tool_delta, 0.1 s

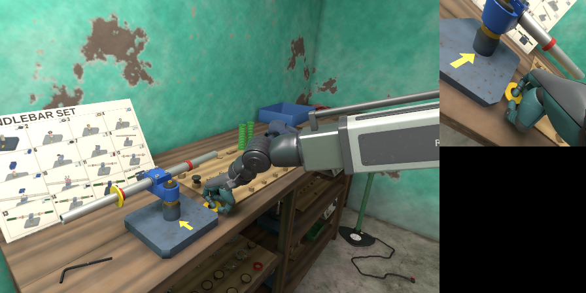R 1 428 612, 0 100 0, -75 0 66, 0, tips 18 36 104, 19 59 104, 6 32 73, -8 28 67, -17 31 59. Base. Camera 433, 1 36 93, 100 -2 0

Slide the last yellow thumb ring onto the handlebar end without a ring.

R500501495t501503498i501496498m500500500r500500499l500500500 B500500500
